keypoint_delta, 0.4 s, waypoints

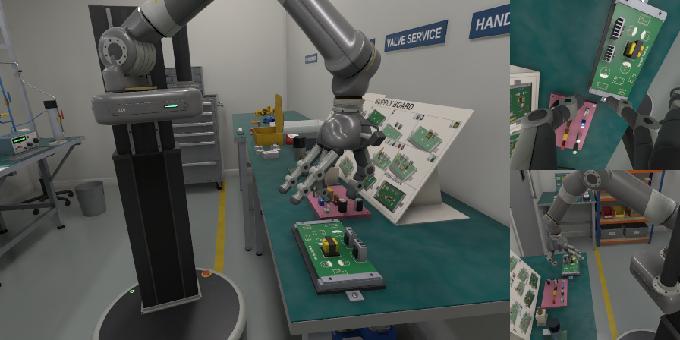R 179 258 604, -4 100 -2, -95 -5 -31, 37, tips 0 -31 176, 30 124 157, 0 29 178, -30 125 157. Base. Camera 1159, -1 31 95, 100 4 0

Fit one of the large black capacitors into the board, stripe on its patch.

R523512563487500526523499462t500500500i500500500m500500500r500500500 B500500500
